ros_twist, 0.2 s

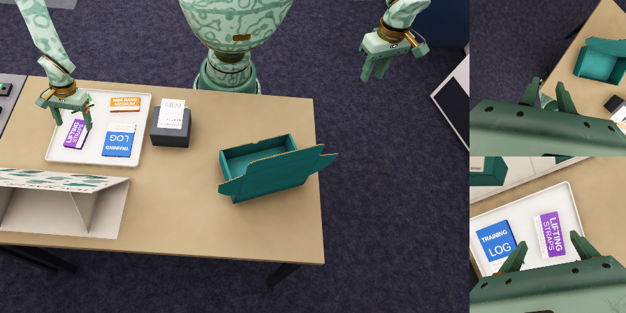R 307 -569 823, 30 -11 -95, -34 -94 0, 85. L 462 277 1089, 14 2 -99, 10 -99 0, 34. Base. Camera 971 -241 1745, -44 15 -88, 20 98 6

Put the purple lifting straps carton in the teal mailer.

right_twist: {linear: {x: 0.005, y: -0.009, z: -0.084}, angular: {x: 0.00, y: 0.00, z: 0.00}}
right_gripper: {position: 0.085}
left_twist: {linear: {x: 0.000, y: 0.000, z: 0.000}, angular: {x: 0.00, y: 0.00, z: 0.00}}
left_gripper: {position: 0.034}
cmd_vel: {linear: {x: 0.000, y: 0.000}, angular: {z: 0.00}}
